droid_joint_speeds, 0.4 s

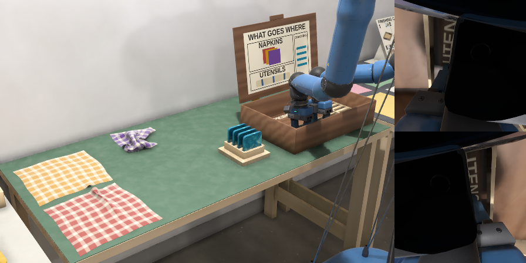R joints -26 6 73 4 -88 -65, 381 -51 834, -17 0 -99, 99 0 -17, 52. L joints -24 5 74 4 -88 -66, 381 62 835, -17 0 -99, -99 0 17, 52. Torso joints 845. Base. Camera -808 1427 1678, 74 -53 -42, -58 -81 -1

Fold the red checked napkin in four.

[0.01, -0.01, 0.07, 0.00, -0.06, 0.00, 0.44, 0.00, -0.01, 0.07, 0.00, -0.06, 0.00, 0.45, 0.000, 0.000, 0.000, 0.000]
